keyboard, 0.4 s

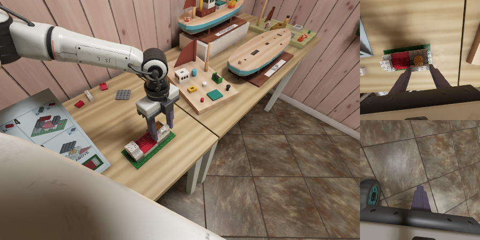R 385 972 -252, 32 94 6, 85 -26 -45, 0. L -63 497 341, 0 100 -6, 68 5 73, 63. Base. Head 25 52. Camera 1305, 0 79 62, 100 0 0

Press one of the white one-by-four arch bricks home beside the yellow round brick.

L> f3 x10
